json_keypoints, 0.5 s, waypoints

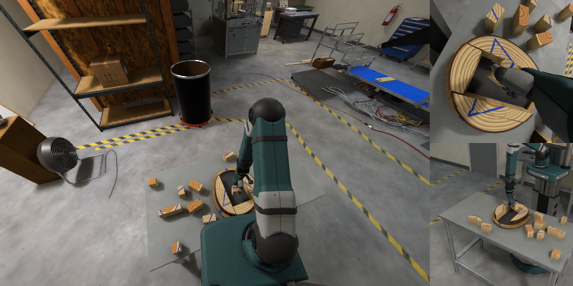R 387 -66 120, -9 -60 -80, 12 79 -60, 0, tips 75 77 78, 23 53 77, 5 52 79. Base. Camera 17 164 976, 65 -8 -76, -12 -99 0
{"arm": {"points": [397.4, 5.2, 215.9, 386.0, -74.2, 126.1, 388.3, -58.4, 114.1], "thumb": [74.8, 77.1, 77.8], "index": [22.5, 52.5, 76.8], "middle": [4.9, 52.3, 79.3]}, "base": [0.0, 0.0, 0.000]}

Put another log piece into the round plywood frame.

{"arm": {"points": [380.4, 35.0, 212.1, 394.5, -44.1, 122.3, 391.8, -28.4, 110.3], "thumb": [64.6, 82.7, 76.6], "index": [22.4, 52.9, 76.9], "middle": [4.9, 53.0, 79.7]}}
